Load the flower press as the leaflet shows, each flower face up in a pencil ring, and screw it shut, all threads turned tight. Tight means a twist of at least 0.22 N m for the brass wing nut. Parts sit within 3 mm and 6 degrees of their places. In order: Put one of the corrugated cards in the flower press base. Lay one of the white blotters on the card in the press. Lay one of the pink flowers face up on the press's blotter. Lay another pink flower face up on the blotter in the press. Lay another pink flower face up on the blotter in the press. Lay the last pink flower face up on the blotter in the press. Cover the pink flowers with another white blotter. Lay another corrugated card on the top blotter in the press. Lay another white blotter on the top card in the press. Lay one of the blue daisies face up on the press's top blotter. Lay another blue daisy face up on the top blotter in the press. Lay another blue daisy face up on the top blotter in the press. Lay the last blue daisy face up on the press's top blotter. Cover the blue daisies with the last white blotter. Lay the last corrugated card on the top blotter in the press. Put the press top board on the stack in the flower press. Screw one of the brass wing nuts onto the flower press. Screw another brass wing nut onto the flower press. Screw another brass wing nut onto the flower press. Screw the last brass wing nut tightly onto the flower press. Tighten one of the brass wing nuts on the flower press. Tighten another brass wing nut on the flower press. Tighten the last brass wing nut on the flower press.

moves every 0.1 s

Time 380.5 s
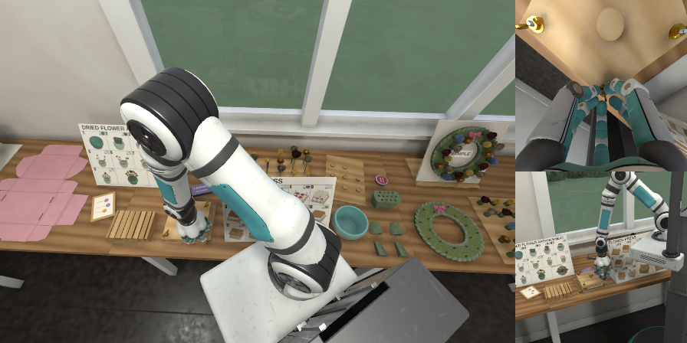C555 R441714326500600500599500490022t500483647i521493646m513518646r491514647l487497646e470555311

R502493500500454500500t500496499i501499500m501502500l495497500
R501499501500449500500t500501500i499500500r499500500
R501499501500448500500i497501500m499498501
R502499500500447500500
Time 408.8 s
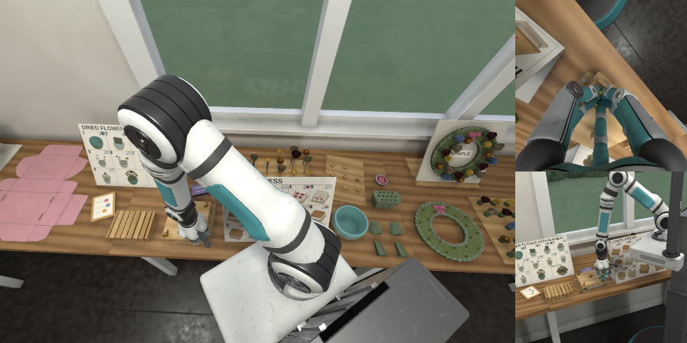C555 R441720327500600500404500529004t500486646i508496647m504506646r494507648l487496645e467559312

R501499501500549500500r519475475
R501499502500549500500m485479479r517475476
R502500501500550500500
R502500501499550501500i471511476m485481480l522508484
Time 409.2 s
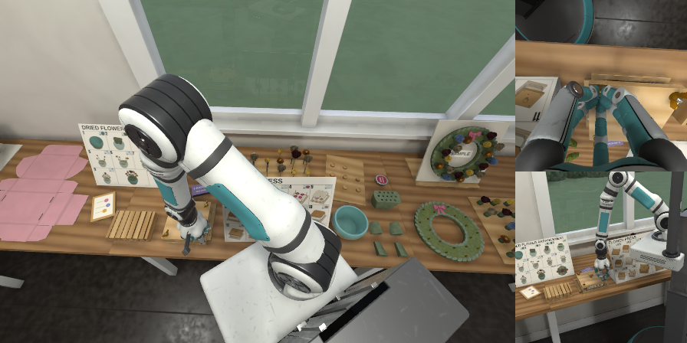C555 R441719327500600500448500586002t500485646i508496647m503503644r495507647l488496644e467559313

R502500501499550501500t500518488i473510478m487482482r517478478l520507486
R503500501500550500500t500520487i470511475m485481480r519475476l522508484
R503500500500550500500
R503500500500550501500
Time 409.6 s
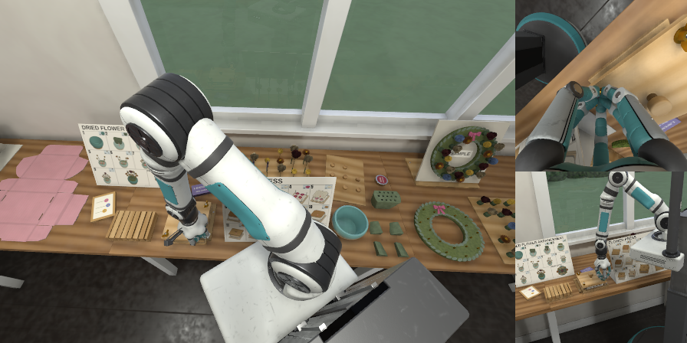C555 R441719328500600500511500599002t500485646i508496647m503503644r495507647l488496644e467559313

R503500500500547501500
R502500500500529500500
R502500500500511500500
hold
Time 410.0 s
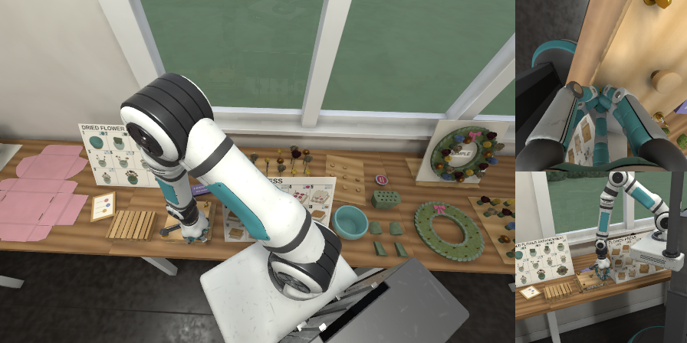C555 R442719328500600501553499585002t500485646i508496647m503503644r495507647l489496644e467559313

hold
R502500499500522501500
R503500499500540501500t500520486l521507485
R502500499500530501500
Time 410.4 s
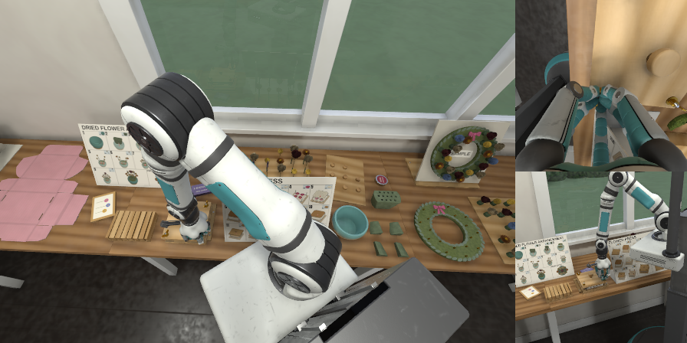C555 R442719328500600501576500565002t500485646i508495648m503503644r495507647l489496644e467559313

R502500499500512500500
hold
R501500500
R501500500500503501500
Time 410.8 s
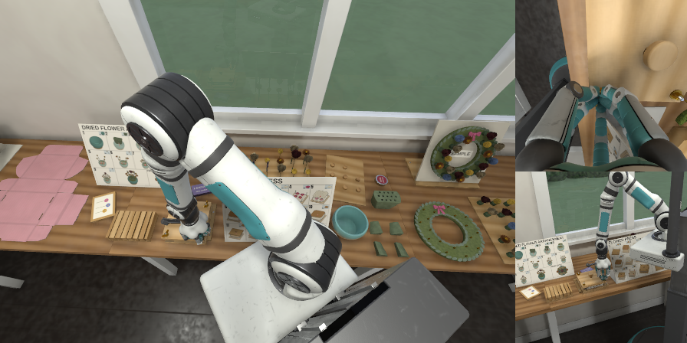C555 R442719328500600500583499556002t500486646i508496648m503503644r495507647l489496644e467559313

R502500499500522501500
R503500499500538501500
R502500499500529501500l521506486
R502500499500512500500
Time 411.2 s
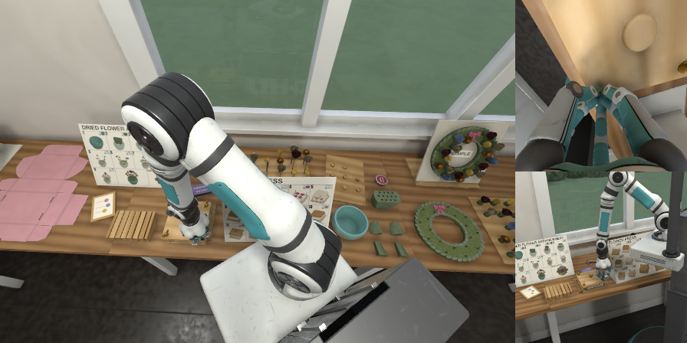C555 R442719328500600500598500521002t500485646i508495648m503503644r495507647l489496644e467559314

hold
hold
R502500499500521501500
R502501499500540501500
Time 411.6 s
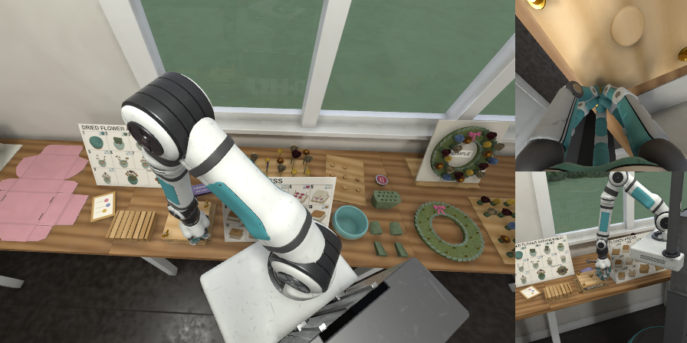C555 R443719328500600500600500500002t500485646i509495648m503503644r495507647l489496644e468559314

R502501499500531500500
R502500499500512500500t501521486m485481481l521505486
hold
hold
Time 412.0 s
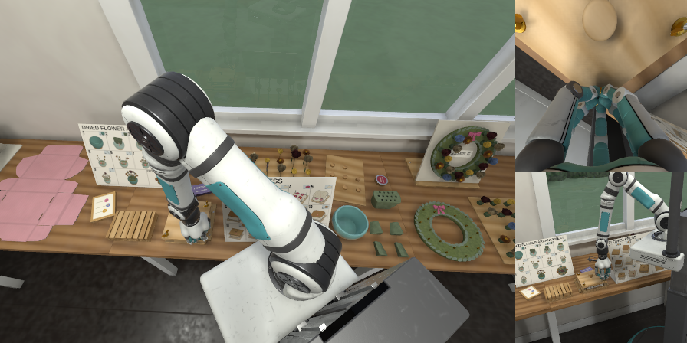C555 R443719327500600500598500481002t500486646i509495648m503503644r495507647l489496644e468559314

hold
hold
R501501500501508500500
R502501499501515500500
R502500499500512501500
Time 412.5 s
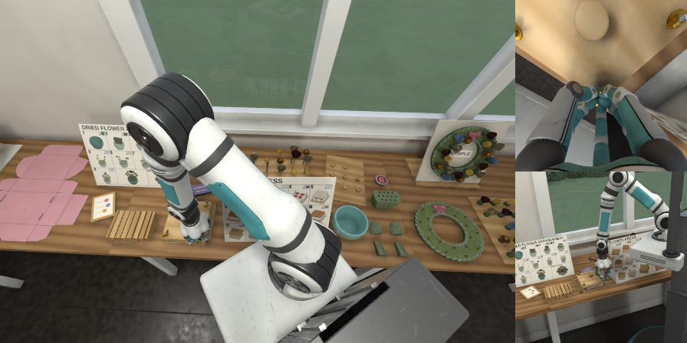C555 R443719327500600500596500470002t500485646i509495648m503503644r495507647l489496644e467559313

hold
Rt501521486l520504487
hold
R501500500500498500500t501516490i476509483m488485487r514480483l515503491
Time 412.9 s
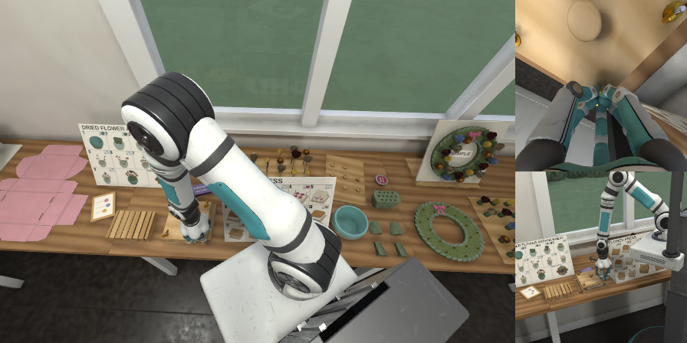C555 R443719327500600500594500467002t500485646i509495648m503503644r495507647l489496644e468559313

R501500500501490500500t500506497i491503495m496495496r505493495l505501497
R501499501501484500500t500499500i500499500m500501500r500501500l499500500
R501500501500488500500
R501500500500495500500t500499499i500499499m501500499r501500499
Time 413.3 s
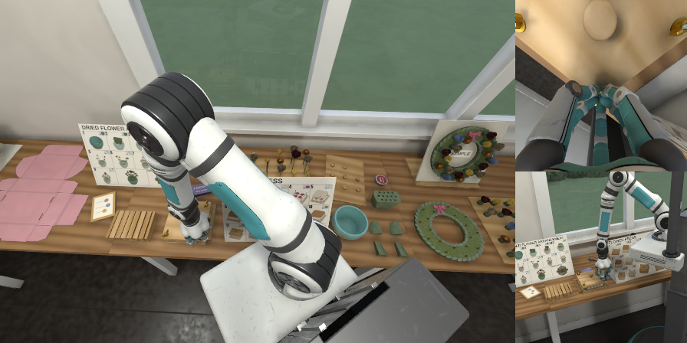C555 R443719328500600500598500482007t500484646i511496649m504505645r493510648l488494645e468559314

Ri500499499m501500499r501500498l499501499
Rt500497500i502498499m502501500r500501499l497501500
Ri502497499m502501500r500501499l496502500
R501497500
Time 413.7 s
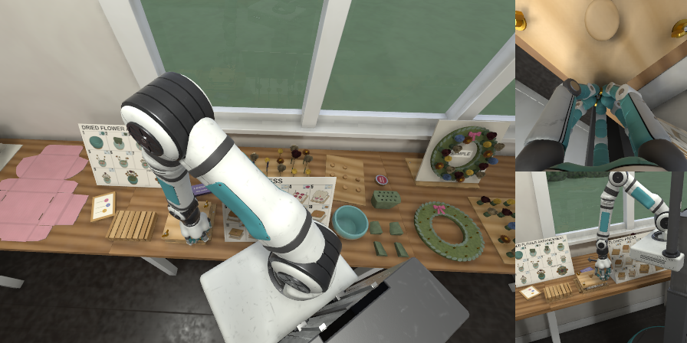C555 R443719327500600500599500483011t500481646i513495648m505506644r492511648l485493645e468559313

R501486500t500501500
R501475500500496501500
R501479500500481501500t500503500i498498499
R500489501500465500500t500501500i501500499m502504501r499502499
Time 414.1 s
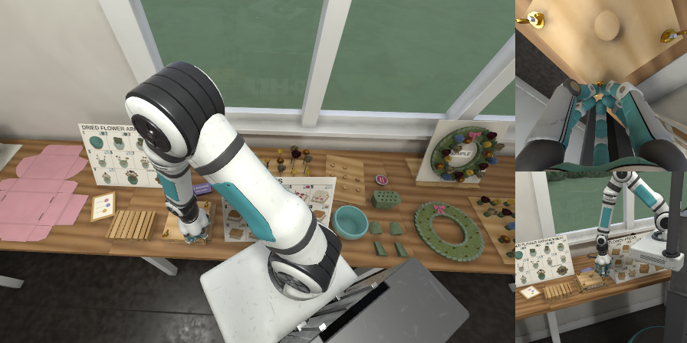C555 R442712328499600500600501495011t500482646i514493647m506506644r492511647l483495645e472553311

R499496501500455499500i504501499m504507501r497504499l500499501
R498498502500451500500m504507502
R499499501500449500500i502501500r498502500l500500501
R499500502500448500500m501503501l500500501
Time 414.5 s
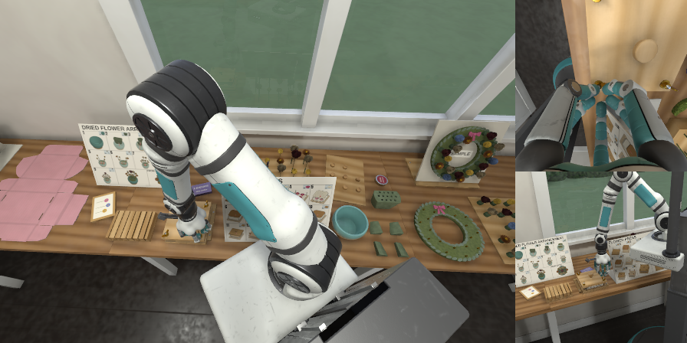C555 R442711328500600500584500554017t500483646i517494646m510512646r490514646l483494646e473553311

R499500501500448500500
R499499501500449500500
R499499501500449500500
R499499502500448500500
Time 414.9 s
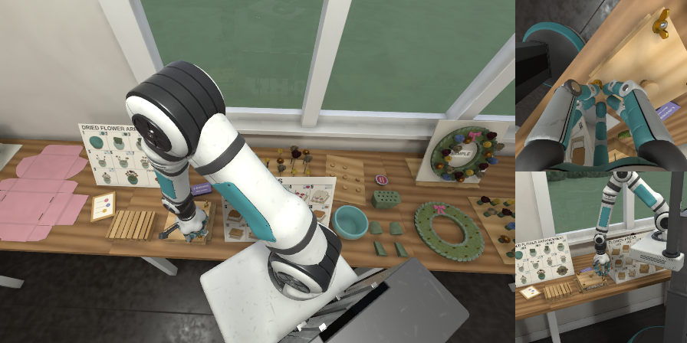C555 R441711329500600500513500599019t500483646i517494646m510514646r490514646l483494646e472553311

R499499502500448500500
R499499501500449501500
R498499501500449501500
R499499501501449500500
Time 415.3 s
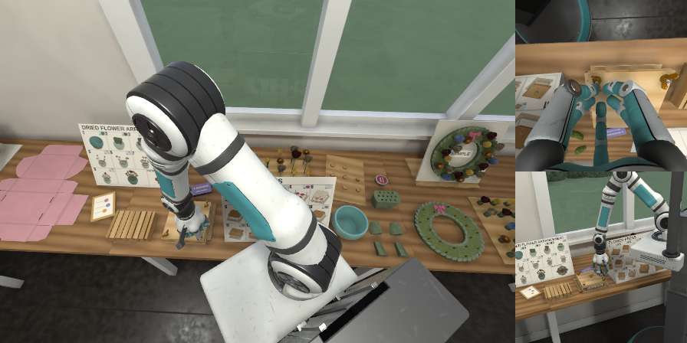C555 R440711329499600500448500585019t500483646i517494646m510514646r490514646l483494646e472554311

R499500501501452500500
R499500501500458500500
R499501501500468500500
R500502501500477500500
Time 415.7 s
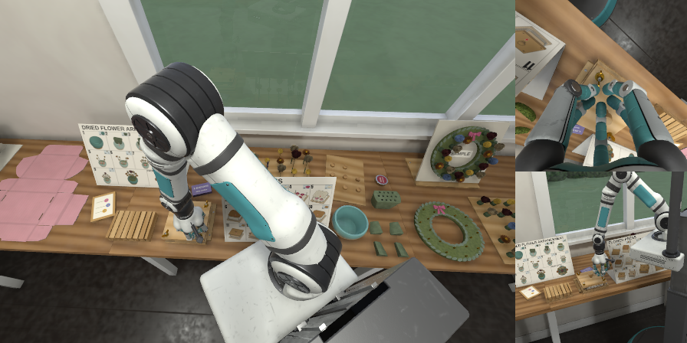C555 R439712330500600500405500530019t500483646i517494646m510514646r490514646l483494646e472554311

R501502500500488500500
hold
hold
hold
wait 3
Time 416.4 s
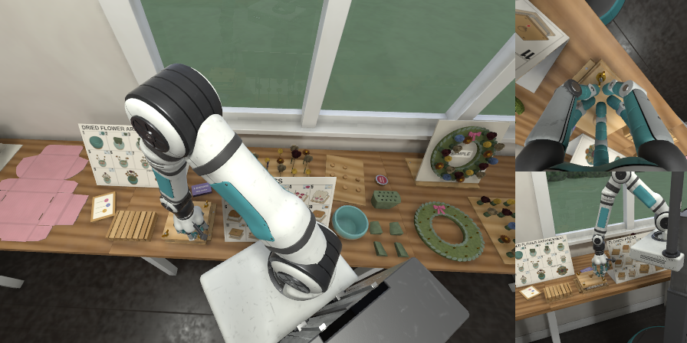C555 R438713330500600500402500520019t500483646i517494646m510514646r490514646l483494646e471555312

R505501494
R508503488
R506507489
R503511495
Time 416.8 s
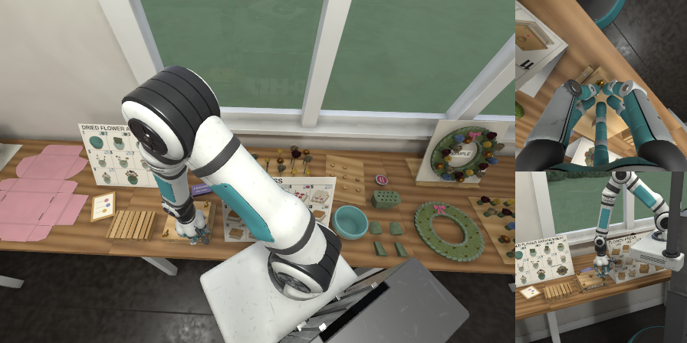C555 R440714327500600500402500520019t500483646i517494646m510514646r490514646l483494646e470555311

R502513498
R502512499i499501500m500499500r501499500l501500500
R502507500t500504500i496502500m498497500r502497500l504501500
R501502500r503496500
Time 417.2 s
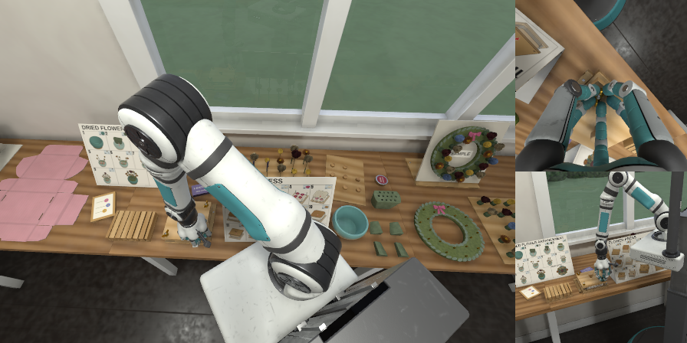C555 R441719326500600500402500520017t500483646i516495647m510513646r490514646l484495647e467559312

Rt500502500i495502500m497497500l505502500
Rt500498500i495501500m497497500r503496500l500500499
Ri494501500m497496500r503496500l500500499
R501500500500503500500i494502499m497496500r503495500
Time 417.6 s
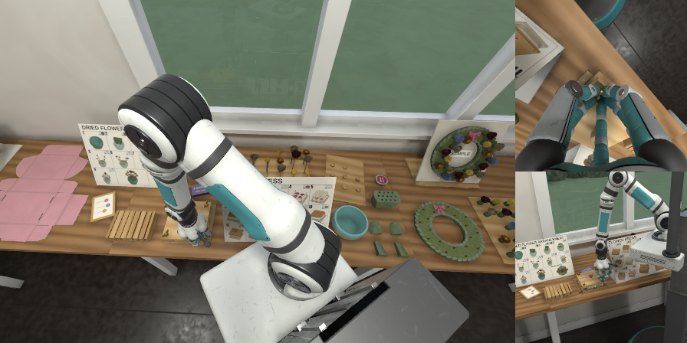C555 R440720327500600500402500520012t500483647i512496648m507510647r493510647l485495647e467559313

R501500500500517500500i492502501m497495500r503495499
R501499501500532500500i492503501m496494501r505493501
R502499501500539500500t500501500i495502498m495493501
R502500501500538500500t500510495i485506488m491488490r507487490l511504494
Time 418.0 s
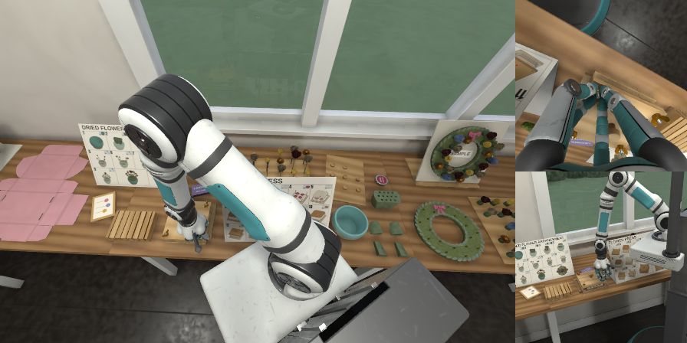C555 R440719327500600500417500556013t500480648i510496652m509509652r497510651l485495647e467559313

R502501500500525500500t500519489i474510478m483479478r512477479l521507486
Rt500525485i466513470m477475469r514470471l526509481
Rt500522487m479480475r514474475l523507483
Rt500520488i468513473r513474477l523506483
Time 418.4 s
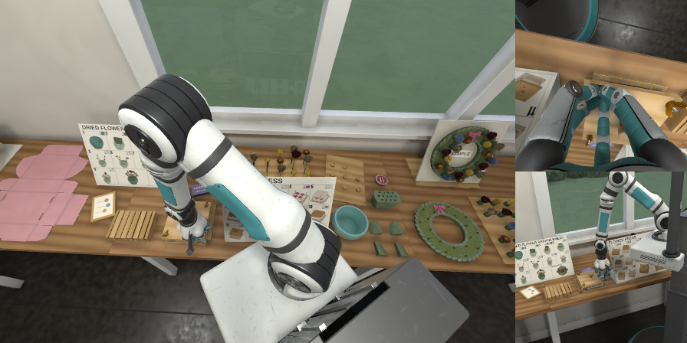C555 R441719327500600500431500572004t500485646i507494648m508501645r503506644l489499643e467559313

Ri470514475m480483479r509477480l524503483
R500500501500504500500
R500500502500523500500
R501500502500539501500
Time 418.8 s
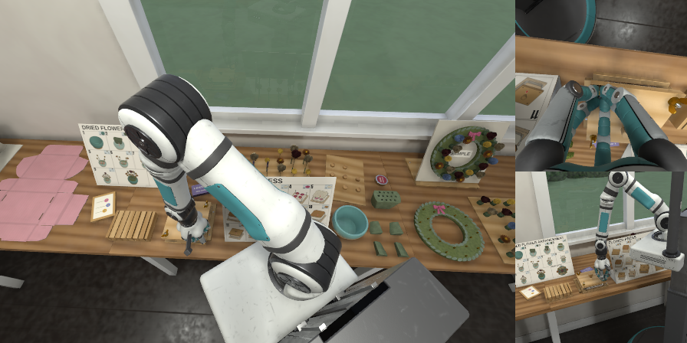C555 R441720327501600500442500581006t500485646i509494648m511500645r504507644l490500643e467559313

R500500502500530501500i468513474l522503484
hold
R500500502500503500500
hold
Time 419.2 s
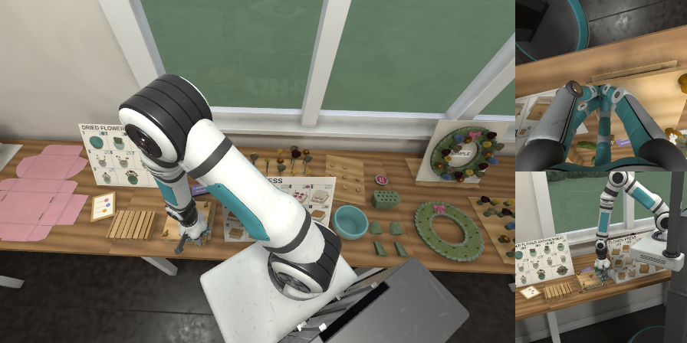C555 R441720327500600500464500593007t500485646i509494648m511500645r504507644l490500643e467559313

hold
R500500502500517500500
R501500503500531500500
R501500503500524501500
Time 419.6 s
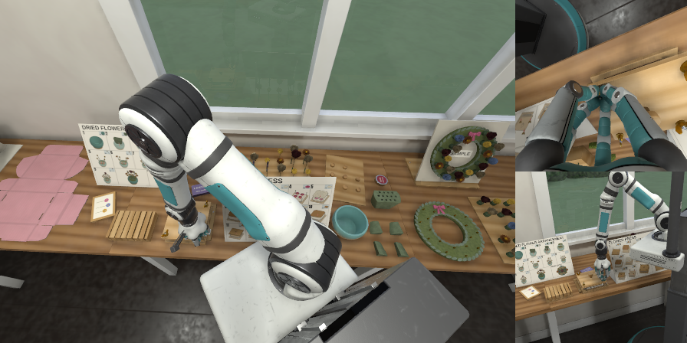C555 R441719328501600500485500599007t500485646i509494648m511500645r504507644l490500643e467559313

R500500502500510501500
R500500502
hold
R500500502500504500500
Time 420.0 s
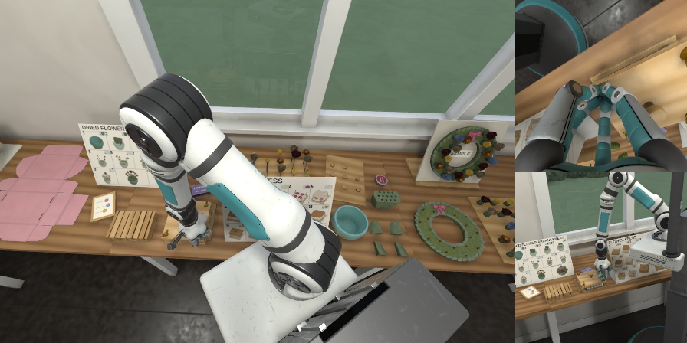C555 R441719328500600500493500600008t500484646i509493649m512500645r505506643l490500643e467559313

R501500502500518500500
R501500502500530501500
R501500502500523501500
hold
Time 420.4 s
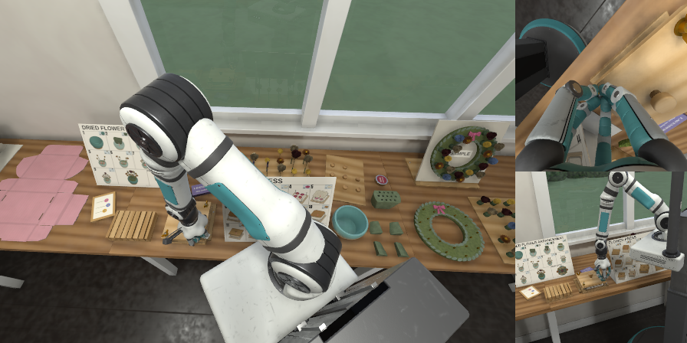C555 R441719328501600500521500598009t500483647i509491649m513500645r506507643l491499643e467559313

hold
hold
R500500502500514501500
R501500502500524501500
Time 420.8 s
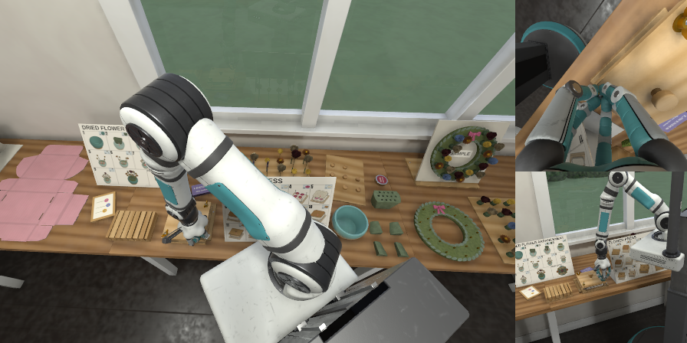C555 R441719328501600500528500596011t500483647i510491649m514500645r508507642l491500643e467559314

R500500503501519501500
R499500503
Rt500521486i466518472r501477484
hold
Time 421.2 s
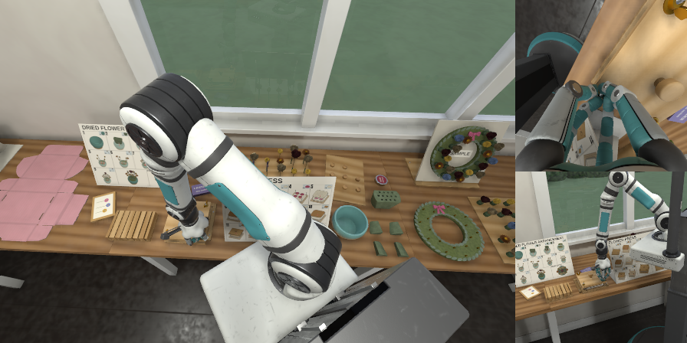C555 R442719328501600500540499591014t500483647i511490649m517498645r511506641l493501642e467559314

R498500503500502501500t500520487m473484480r503479485
R498500503500494501500t500516490i475515480m477490485r499484490l512501491
R498499503500487501500t500506496i492509491m487502495r490497500l500497499
R498499503500490501500t500499500i505505497m495513501r483508505l491494504
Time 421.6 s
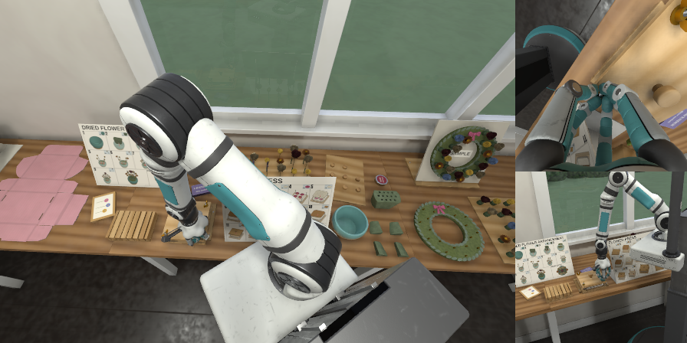C555 R442719328501600500527500596013t500482647i511490648m516501645r508506640l492500642e467559313

R499499502500496501500t500499500i505502498m497514502r483510506l490494505
R499499502500494501500r481511507l491495504
R499500502500489501500i504502500r479510508l496498501
R499500501500485501500t500502499i502502500m496504500r481507506l499500500
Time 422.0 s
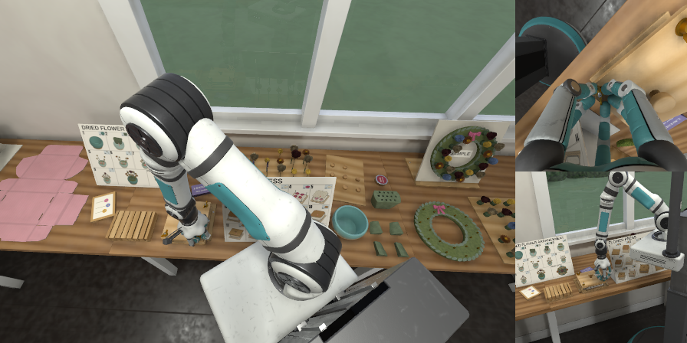C555 R441719328501600500514500599023t500480647i516493646m513513647r492518646l483494646e467559313

R500497500500485501500m497502500r484503505
R500486500500491501500t500503499r496499501
R500474500500494501500r504496499
R496472500500483500500r507495498
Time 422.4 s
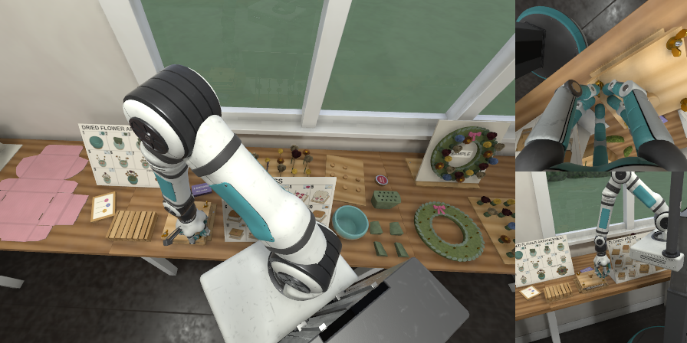C555 R441712328500600500498500600022t500483646i517494646m511515647r485517648l483494646e471555311

R492477498500468500500t500500499
R488486498500457500500t500499500
R486493498500452500500
R486497498500450500500
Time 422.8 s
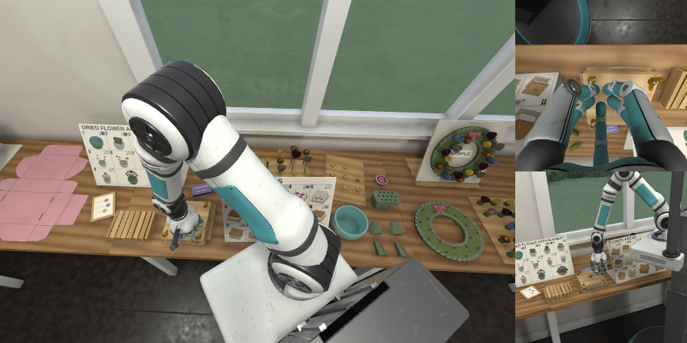C555 R435707327500600500438500578020t500482646i517494646m511515647r489514647l483494646e473552308

R486498498500449500500
R486499498500449500500
R486500498500449500500
R486499499500449500500
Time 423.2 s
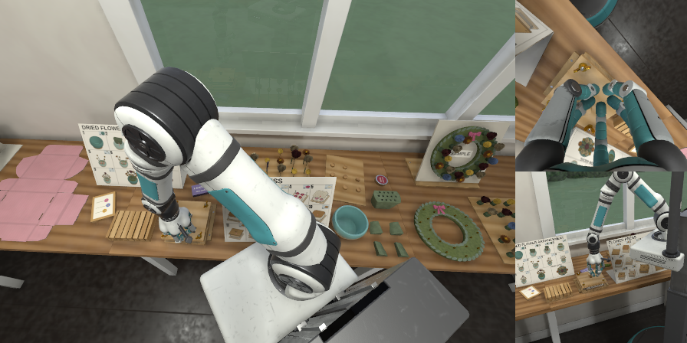C555 R428707327500600500401500513020t500482646i517494646m511515647r489514647l483494646e471553307

R487499498500449500500
R486499498500449500500
R486499498500449500500
R486499498500449500500
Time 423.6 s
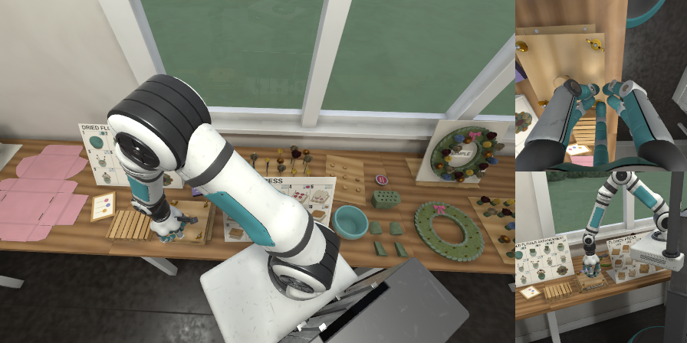C555 R422707326501600500420500441020t500482646i517494646m511515647r489514647l483494646e468555306

R486499498500449501500
R486499498500449501500
R486499498500449500500
R486500498500449500500
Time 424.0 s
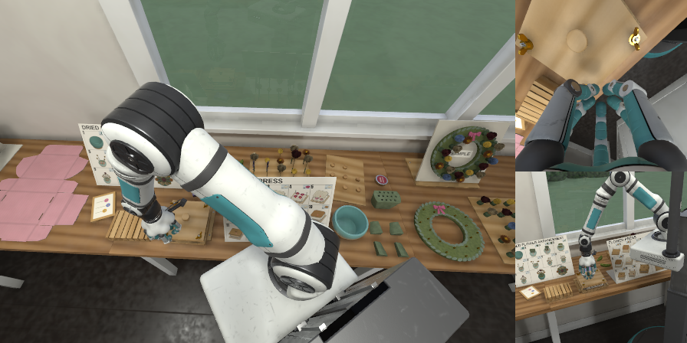C555 R415707325500600500484500401020t500482646i517494646m511515647r489514647l483494646e465557305

R486500498500450500500
R487502498500454501500
R489505498500460501500
R493509499500470500500
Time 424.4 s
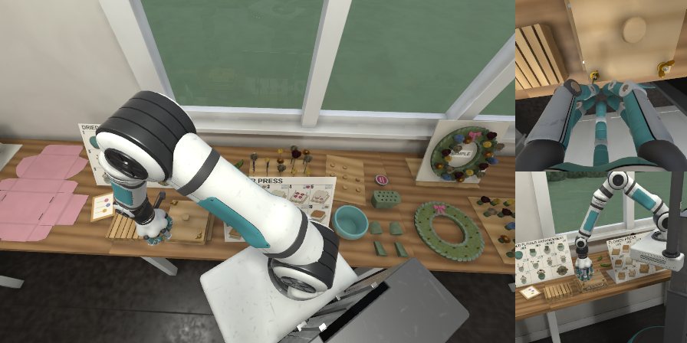C555 R409709325500600500546500411020t500482646i517494646m511515647r489514647l483494646e462560305

R496511500500481500500
R499508500500491501500
hold
hold
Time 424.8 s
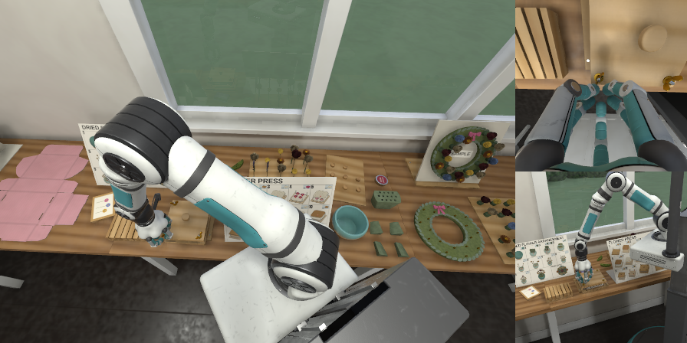C555 R408712325500600500557500418020t500482646i517494646m511515647r489514647l483494646e460563306

hold
hold
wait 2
R501500504500507500500
R501502508500513500500
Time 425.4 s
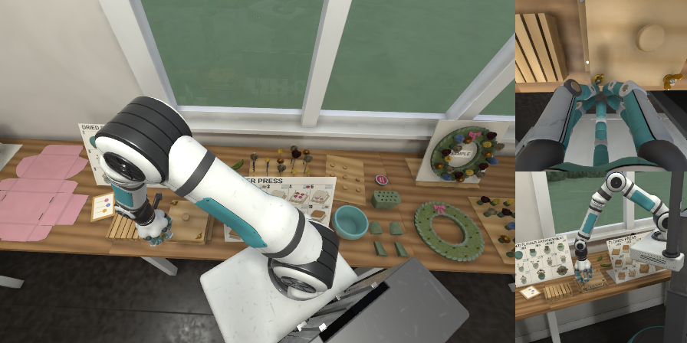C555 R408712326500600500551500414020t500482646i517494646m511515647r489514647l483494646e460563306

R501506508501514500500
R501510506501511500500
R501513503500506500500
R502514501t500501500i499501500m499499500r502498500l501500500
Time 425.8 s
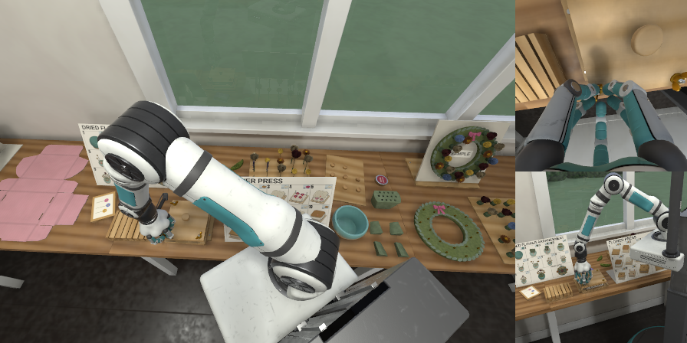C555 R408718328500600500539500408020t500482646i517494646m511515647r489514647l483494646e458567308

R502509500t500504500i496502500m497496500r503496500l504501500
R501503500r504495500
Rt500499500i495501500m497496500r504495500l505502500
Ri495501500m497495500r504495500l500500499
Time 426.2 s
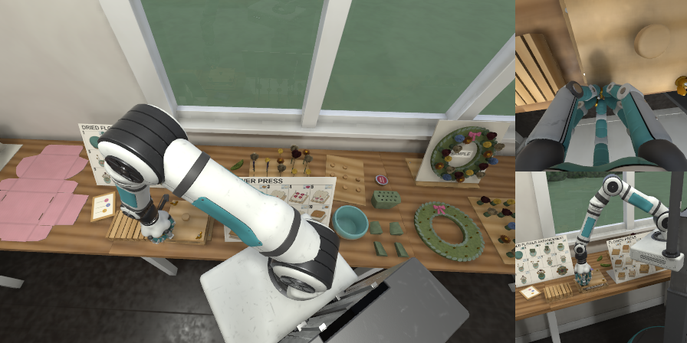C555 R408719328500600500539500408012t500483647i513496647m508511647r493510648l485495647e456569309

Ri495501500m497495500r504494499l499500500
R502499499500503500500i494502499m496495499r505493501
R501499499500520500500i493503501m495493501
R500499499500538500500i492503501m495494501r504495499
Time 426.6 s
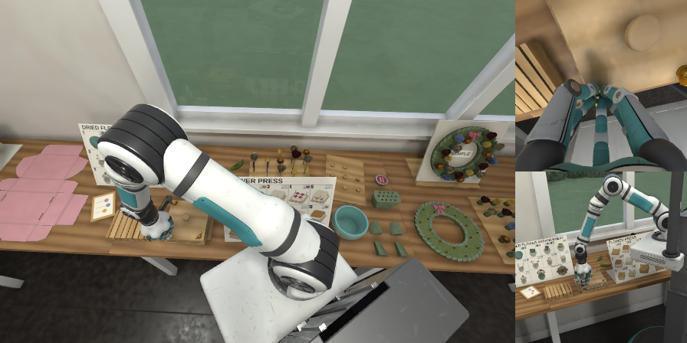C555 R408719328500600500520500402010t500481647i510496650m507508651r495508652l484495647e456568309

R499500499500547500500t500508496i487505491m491488490r510486489l512504494
R499500499500549501500t500516491i476509479m484479478r517477479l522507486
R499500500501549501500t500522487i470512470m480474470r521471470l529509479
R500499500500549500500t500520488i471512473m481476473r521472472
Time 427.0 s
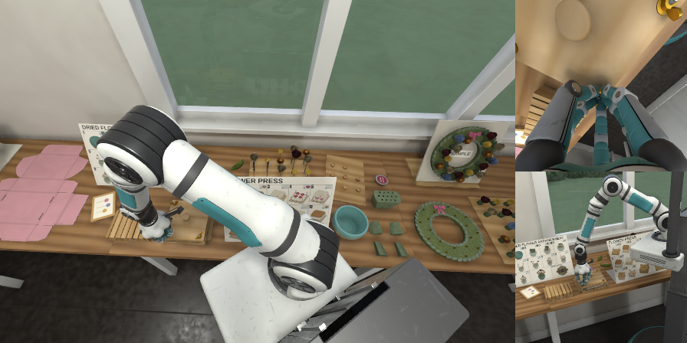C555 R407720328500600501450500414003t500485645i509496647m505504646r496507649l487496645e456569308

R500498500500549500500i471512475m481477476l526508481
R500499500500545500500m483479478r518472474
R501500500500528500500i474510478r519473474l521508484
R502500499500510500500t500519488
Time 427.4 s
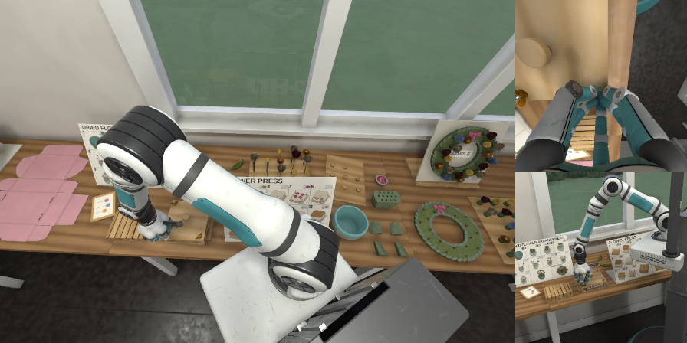C555 R407719328500600500414500449001t500485645i506497645m503503645r496506649l491495644e456569308

hold
hold
R502500500500522500500
R501500500500541500500
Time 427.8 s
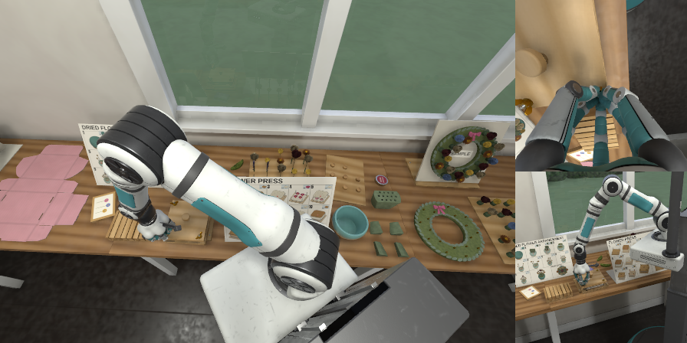C555 R406719328499600500404499471002t500485646i506497645m503503644r495506649l490495644e456569308

R502500500500531499500t500518488l522510482
hold
hold
R502500499500500500500
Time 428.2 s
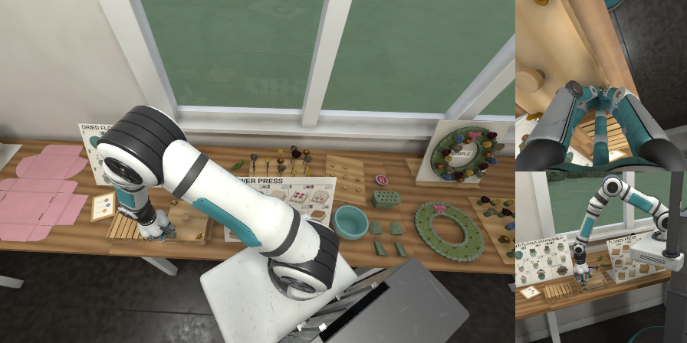C555 R406719328500600500401500489002t500485646i507496645m502503644r495506649l490494644e456569308

hold
R502501499500503500500
R502501500500522500500
R502501500500538499500
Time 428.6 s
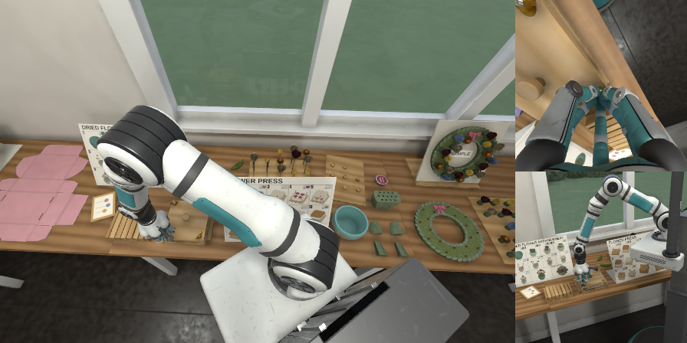C555 R406719328499600501400499503002t500485645i507497645m503503644r495506649l490494645e456569308

R502501500500529499500
R502501499500511500500
hold
hold
